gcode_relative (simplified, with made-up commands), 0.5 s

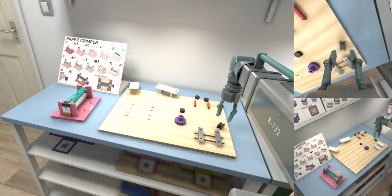R 66 -571 85, 0 0 -100, -85 53 0, 39. Base. Camera 279 109 529, 17 -84 -52, -97 -23 5

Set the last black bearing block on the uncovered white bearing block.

G91 G1 X-0.7 Y-1.8 Z-40.3
